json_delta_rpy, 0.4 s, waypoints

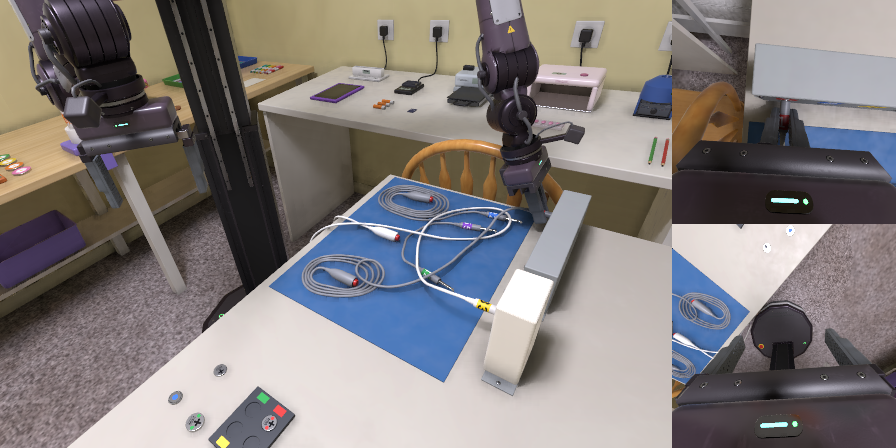R 372 -47 1002, 0 0 -100, 0 -100 0, 110. L 349 603 797, 31 28 -91, 67 -74 0, 12. Base. Camera 882 141 1255, -81 9 -59, 18 98 -10

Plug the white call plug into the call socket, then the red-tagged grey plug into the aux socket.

{"right": {"position": {"x": -0.2, "y": -0.2, "z": 0.1}}, "left": {"position": {"x": -22.9, "y": -21.6, "z": 1.7}, "rotation": {"roll": 0.1, "pitch": 0.0, "yaw": 0.0}, "grip": 0.00}}
